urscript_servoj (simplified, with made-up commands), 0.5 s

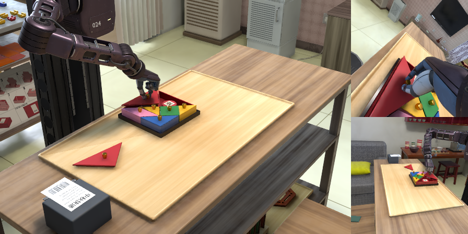R joints 96 52 -119 119 100 -31 -28, 396 -83 69, -1 2 -100, 13 99 2, 3, tips 13 28 104, 14 49 105, 6 38 53, -8 35 48, -18 35 43. Torso joints 614. Base. Camera 1377 -1167 838, -54 68 -51, 79 62 -1
servoj([1.6720, 0.9133, -2.0799, 2.0708, 1.7445, -0.5480, -0.4886])
rq_move(247)
set_thumb([0.013, 0.028, 0.104])
set_index([0.014, 0.049, 0.105])
set_middle([0.006, 0.038, 0.053])
set_ring([-0.008, 0.035, 0.048])
set_little([-0.018, 0.035, 0.043])
set_torso([0.614])
set_base([0.000, 0.000, 0.0000])

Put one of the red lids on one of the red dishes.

servoj([1.6433, 0.9080, -2.0838, 2.0536, 1.7325, -0.5304, -0.4984])
rq_move(255)
set_thumb([0.014, 0.040, 0.100])
set_index([0.015, 0.038, 0.101])
set_base([0.000, 0.000, -0.0001])
